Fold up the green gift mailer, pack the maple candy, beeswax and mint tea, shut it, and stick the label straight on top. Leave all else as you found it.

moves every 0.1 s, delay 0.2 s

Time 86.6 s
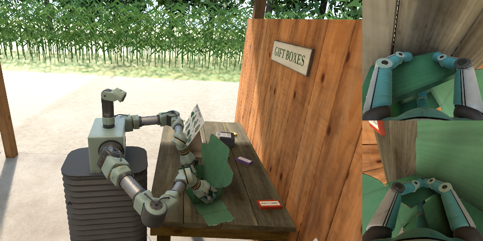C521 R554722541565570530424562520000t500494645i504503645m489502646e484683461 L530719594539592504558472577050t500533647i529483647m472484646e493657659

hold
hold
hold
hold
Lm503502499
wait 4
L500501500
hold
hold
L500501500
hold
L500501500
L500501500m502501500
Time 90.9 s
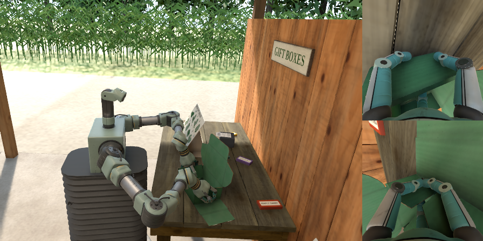C521 R554722541565570530424562520000t500494645i504502645m489502646e484683461 L530720594539592504558472577054t500535647i530482647m469482647e493658659

Lt500495500i495503500
Lt500495500i495503500
Lt500494500i498501500
Lt500494500i500500499
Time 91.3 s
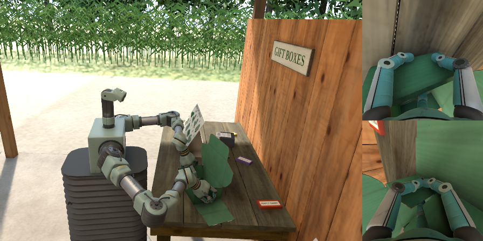C521 R554722541565570530424562520000t500494645i504502645m489502646e484683461 L530720594539592504558472577045t500529647i524486647m469482647e493658659

Lt500493499m500501500
Lt500493499
Lt500492499m500501500
hold
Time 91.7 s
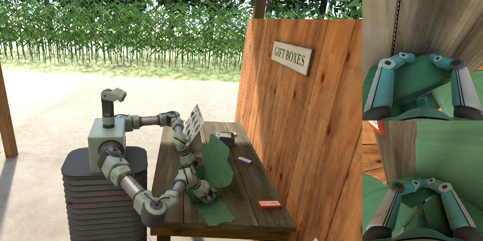C521 R554722541565570530424562520000t500494645i504502645m489502646e484683461 L530720594539592504558472577043t500524648i524487646m469482647e493658659

Lt500492499
Lt500491499m501501500
Lt500491498
Lt500489498
Lt500487494i491505496m511507496
